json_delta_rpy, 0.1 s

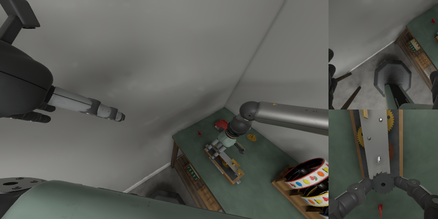R 451 -273 126, 1 -1 -100, -63 78 -1, 27, tips 0 -23 145, 23 90 139, 0 22 147, -23 87 141. L 243 194 594, 42 0 -91, 1 -100 0, 126, tips 0 76 145, 23 -74 147, 0 -74 147, -23 -74 147. Base. Camera 130 11 752, 66 10 -74, 15 -99 0

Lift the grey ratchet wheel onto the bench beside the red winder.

{"right": {"position": {"x": 10.9, "y": 16.0, "z": -5.6}, "grip": 0.10, "index": {"index_x": 0.0, "index_y": -4.3, "index_z": 2.7}, "ring": {"ring_x": 0.0, "ring_y": -3.3, "ring_z": 1.2}}, "left": {"position": {"x": 0.4, "y": 0.2, "z": -0.1}}}
